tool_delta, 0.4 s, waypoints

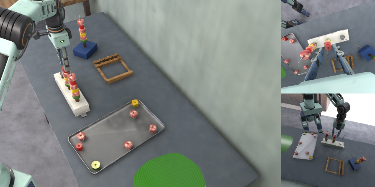R -328 838 958, 0 100 0, -51 0 86, 37. Base. Camera 1042, 0 73 68, 100 -1 0

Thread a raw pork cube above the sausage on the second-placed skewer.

R456462484501500512505 B500500500
